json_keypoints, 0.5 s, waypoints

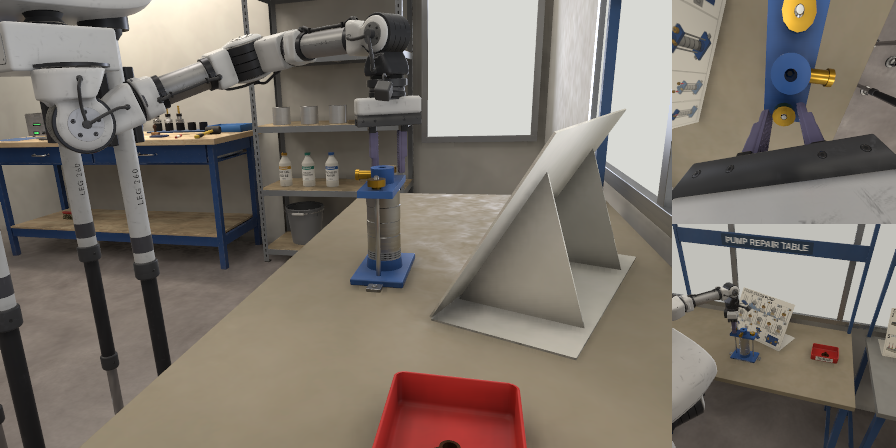R 737 290 182, 0 0 -100, -76 -65 0, 36. Base. Camera 1200 -474 322, -59 76 -26, 80 60 -5
{"arm": {"points": [736.3, 290.8, 301.5, 757.9, 308.6, 181.5, 715.6, 272.2, 181.5]}, "base": [0.0, 0.0, 0.000]}

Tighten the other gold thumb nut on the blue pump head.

{"arm": {"points": [736.2, 291.4, 301.1, 752.6, 302.1, 181.2, 720.7, 280.0, 181.1]}, "base": [-0.5, 0.2, 0.000]}
